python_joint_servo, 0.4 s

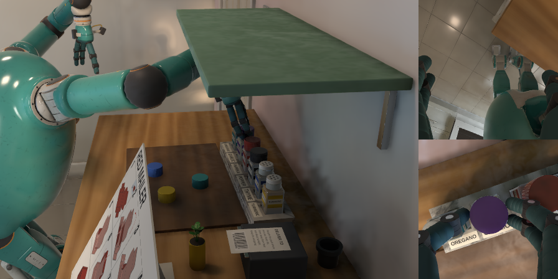R joints 130 108 -97 110 -95 86 -16, 485 -484 128, 28 -28 -92, -71 -71 0, 43, tips 0 -31 145, 12 28 147, -12 30 147. L joints 107 74 -34 130 -55 114 1, 321 197 195, 0 1 -100, 0 -100 -1, 126, tips 0 75 145, 12 -74 147, -12 -74 147. Torso joints 403. Base. Camera -330 -1384 617, 56 73 -40, 80 -61 0
right.servo_j([2.277, 1.877, -1.700, 1.927, -1.655, 1.493, -0.274])
right.gripper.move(0.043)
right.move_thumb(0.000, -0.031, 0.145)
right.move_index(0.012, 0.028, 0.147)
right.move_middle(-0.012, 0.030, 0.147)
left.servo_j([1.869, 1.296, -0.590, 2.266, -0.952, 1.987, 0.018])
left.gripper.move(0.126)
left.move_thumb(0.000, 0.075, 0.145)
left.move_index(0.012, -0.074, 0.147)
left.move_middle(-0.012, -0.074, 0.147)
torso.move(0.403)
base.move(0.000, 0.000, 0.000)

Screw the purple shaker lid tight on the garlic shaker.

right.servo_j([2.324, 1.796, -1.789, 1.648, -1.366, 1.544, -0.658])
right.gripper.move(0.049)
right.move_thumb(0.000, -0.033, 0.145)
right.move_index(0.012, 0.033, 0.147)
right.move_middle(-0.012, 0.033, 0.147)
left.servo_j([1.868, 1.296, -0.590, 2.266, -0.953, 1.987, 0.017])
